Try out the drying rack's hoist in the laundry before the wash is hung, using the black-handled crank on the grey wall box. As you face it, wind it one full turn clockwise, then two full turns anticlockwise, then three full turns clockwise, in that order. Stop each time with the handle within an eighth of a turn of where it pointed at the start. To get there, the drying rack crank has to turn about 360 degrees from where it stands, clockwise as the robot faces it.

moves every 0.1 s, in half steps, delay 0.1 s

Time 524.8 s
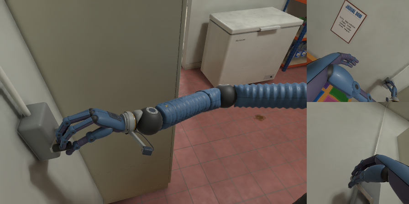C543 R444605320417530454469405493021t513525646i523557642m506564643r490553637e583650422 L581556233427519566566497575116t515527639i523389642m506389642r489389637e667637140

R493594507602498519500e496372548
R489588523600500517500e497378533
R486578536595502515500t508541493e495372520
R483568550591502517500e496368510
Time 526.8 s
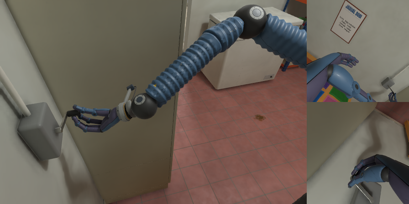C543 R433615367405468504468595494021t515525645i524557642m506565643r490553637e587565425 L581556233427519566566497575116t515527639i523389642m506389642r489389637e667637140

R497456506537502516500e490528502
R499474501519502509500e493524502
R499486501e492524500
R499492501500500503500e490528502
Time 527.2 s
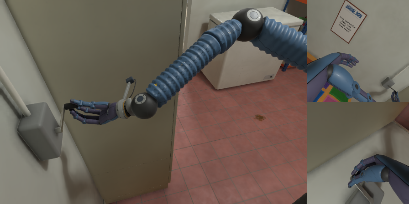C543 R433610367407463496463591518021t515525645i524557642m506564643r490553637e586568427 L581556233427519566566497575116t515527639i523389642m506389642r489389637e667637140

R499494501e489530500
hold
hold
R499498501497500503500
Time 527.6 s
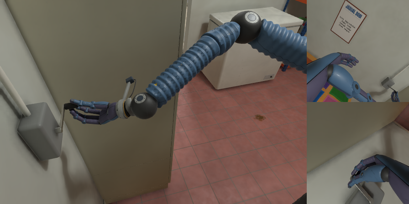C543 R433610367407463496463591518021t515525645i524557642m506564643r490553637e586571429 L581556233427519566566497575116t515527639i523389642m506389642r489389637e667637140

R499512499483500498500e493540510
R500532494466498493500t509542493i495479491m499477489e488578524
R502562486440498485500e489590526
R508584471419498478500t509544493i495481491m499480490
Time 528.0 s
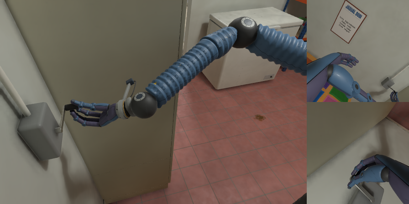C543 R433613367405468503468595501021t515522645i524556642m505562643r490553637e586578432 L581556233427518566566497575116t515527639i523389642m506389642r489389637e667637140

R513584449404496476500
R516570433393496476500
R520554417389498475500
R521536407387498474500
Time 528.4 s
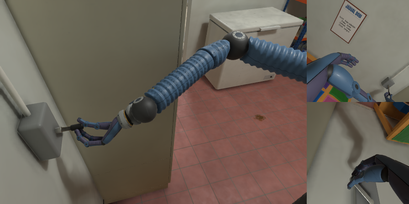C543 R435630358402494517484575436022t515521645i522556642m505561642r490553637e585593436 L581556233427519566566497575116t515527639i523389642m506389642r489389637e666637140

R524512399386498475500e490586493
R524492399387500477500e493596490
R522470403392500478500e492610482
R520452414397500478500i498482492m501482492e494614475
